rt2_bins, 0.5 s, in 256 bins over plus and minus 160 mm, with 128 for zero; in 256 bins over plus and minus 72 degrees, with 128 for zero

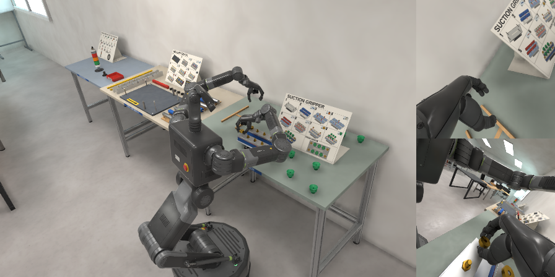R 396 122 959, -26 22 -94, -46 83 32, 19, tips 15 28 124, 23 62 125, 6 62 125, -10 43 57, -21 42 52. L 617 264 1043, 0 0 -100, -94 33 0, 53, tips 15 -13 124, 23 -81 125, 7 -81 125, -10 -40 66, -21 -39 59. Base. Camera -577 -1288 2066, 39 74 -55, 85 -52 -11

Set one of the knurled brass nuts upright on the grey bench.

0 128 128 123 128 128 128 252 128 129 128 128 128 128 128 128 128 128 128 128 128 128 128 128 128 128 128 128 128 113 128 128 128 128 128 128 128 128 128 128 128 128 128 128 128 128 128 128
